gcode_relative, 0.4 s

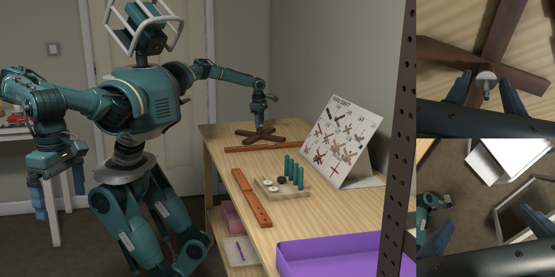R 196 -670 275, 0 0 -100, 0 -100 0, 110. L 280 697 72, 4 2 -100, -15 -99 -2, 48. Base. Camera 781 -1296 659, -35 89 -31, 93 36 -3

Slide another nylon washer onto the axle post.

T2 G91 G1 X-0.1 Y-0.5 Z10.4
